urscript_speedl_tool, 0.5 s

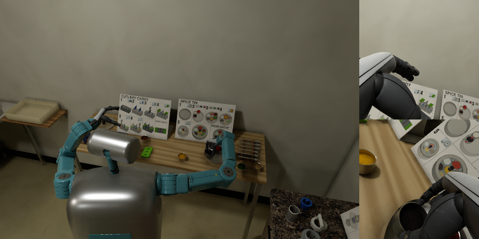R 179 1118 1170, -16 98 -8, -41 1 91, 34, tips 15 13 124, 15 80 126, 6 45 63. L -363 770 1105, 86 39 33, 20 34 -92, 96, tips 15 12 123, 21 -106 124, 4 -106 125. Base. Camera 1194, -1 59 81, 100 2 0

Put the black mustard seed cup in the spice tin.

speedl(in_tool([-0.009, 0.001, 0.050, 0.00, 0.00, 0.00]), a=5) # right
rq_move(204) # right
set_thumb([0.000, 0.000, 0.000]) # right
set_index([0.000, 0.000, 0.000]) # right
set_middle([0.000, 0.000, 0.000]) # right
speedl(in_tool([0.000, 0.000, 0.000, 0.00, 0.00, 0.00]), a=5) # left
rq_move(0) # left
set_thumb([0.000, 0.000, 0.000]) # left
set_index([0.000, 0.000, 0.000]) # left
set_middle([0.000, 0.000, 0.000]) # left
set_base([0.000, 0.000, 0.000])
